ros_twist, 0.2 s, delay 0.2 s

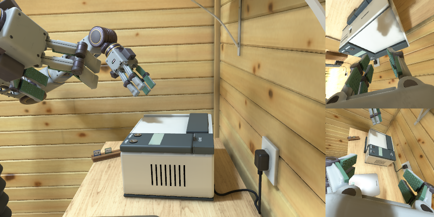R 452 -36 344, 41 68 -61, 91 -36 22, 112. L 543 368 263, 59 -43 -68, 52 85 -8, 48. Camera 625 -514 414, -2 97 -25, 100 1 -4

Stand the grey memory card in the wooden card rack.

right_twist: {linear: {x: 0.000, y: 0.000, z: 0.000}, angular: {x: 0.00, y: 0.00, z: 0.00}}
right_gripper: {position: 0.112}
left_twist: {linear: {x: 0.054, y: -0.067, z: -0.032}, angular: {x: 0.80, y: -0.42, z: -0.81}}
left_gripper: {position: 0.048}
